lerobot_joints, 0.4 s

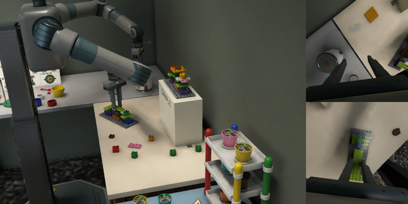R joints 62 16 -101 118 57 -87 -12, 379 5 80, 0 0 -100, -89 -46 0, 31. L joints 90 43 -112 105 -96 69 -146, 580 249 177, 0 0 -100, -48 -88 0, 80. Torso joints 862. Base. Camera 109 -1808 911, 24 88 -41, 96 -28 -5
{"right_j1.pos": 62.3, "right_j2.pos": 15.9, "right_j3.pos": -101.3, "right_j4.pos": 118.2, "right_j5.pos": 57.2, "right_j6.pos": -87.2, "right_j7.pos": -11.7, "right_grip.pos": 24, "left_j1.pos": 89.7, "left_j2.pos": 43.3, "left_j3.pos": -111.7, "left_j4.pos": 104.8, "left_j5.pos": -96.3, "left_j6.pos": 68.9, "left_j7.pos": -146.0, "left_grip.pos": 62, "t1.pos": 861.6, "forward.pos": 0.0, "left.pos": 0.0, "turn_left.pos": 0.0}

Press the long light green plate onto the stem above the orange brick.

{"right_j1.pos": 62.3, "right_j2.pos": 16.1, "right_j3.pos": -101.3, "right_j4.pos": 118.5, "right_j5.pos": 57.2, "right_j6.pos": -87.2, "right_j7.pos": -11.7, "right_grip.pos": 0, "left_j1.pos": 89.7, "left_j2.pos": 43.3, "left_j3.pos": -111.7, "left_j4.pos": 104.9, "left_j5.pos": -96.3, "left_j6.pos": 68.9, "left_j7.pos": -146.0, "left_grip.pos": 62, "t1.pos": 861.6, "forward.pos": 0.1, "left.pos": -0.1, "turn_left.pos": 0.0}
